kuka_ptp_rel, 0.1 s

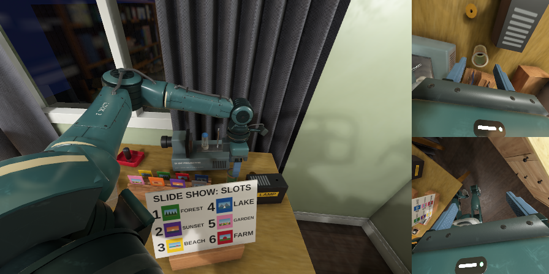R joints 159 49 -124 100 -46 105 -136, 353 -264 415, 0 0 -100, 0 -100 0, 110. L joints 105 51 -113 103 97 -77 3, 460 247 109, 1 0 -100, -73 -68 0, 62. Torso joints 337. Base. Head 41 34. Camera 96 58 504, 62 54 -56, 66 -75 0

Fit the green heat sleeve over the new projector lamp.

L: PTP_REL {A1 -1.48, A2 -0.14, A3 -0.37, A4 -0.29, A5 -1.16, A6 1.32, A7 0.10}
